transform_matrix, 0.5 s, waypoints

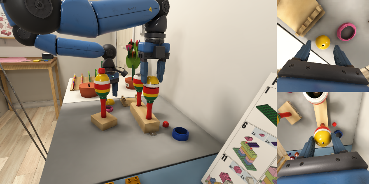R 562 -53 200, 0 0 -100, 100 7 0, 51. L 449 216 41, 0 0 -100, -80 -60 0, 68. Base. Camera 347 -536 339, 31 89 -34, 95 -31 4
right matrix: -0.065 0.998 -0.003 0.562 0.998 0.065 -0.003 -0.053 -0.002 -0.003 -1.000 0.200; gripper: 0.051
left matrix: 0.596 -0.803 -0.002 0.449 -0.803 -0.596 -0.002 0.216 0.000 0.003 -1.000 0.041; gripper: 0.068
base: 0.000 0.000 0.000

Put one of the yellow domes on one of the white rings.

right matrix: 0.083 0.997 -0.003 0.562 0.997 -0.083 -0.002 -0.052 -0.002 -0.003 -1.000 0.196; gripper: 0.039
left matrix: 0.596 -0.803 -0.002 0.449 -0.803 -0.596 -0.002 0.216 0.001 0.003 -1.000 0.041
